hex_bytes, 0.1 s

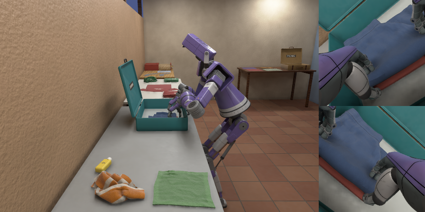R 122 612 1915, 13 99 1, -99 13 -9, 44, tips 15 17 124, 21 77 125, 4 77 125, -13 77 121. L 117 612 1738, 14 99 -1, 99 -14 -9, 45, tips 15 -17 124, 21 -76 125, 4 -77 125, -12 -77 122. Base. Camera 683, -1 28 96, 100 2 0

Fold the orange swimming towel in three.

7FB8007EC80080080089B800800800800800800800800800800800800800800800800800800888800800800800800800800800800800800800800800800
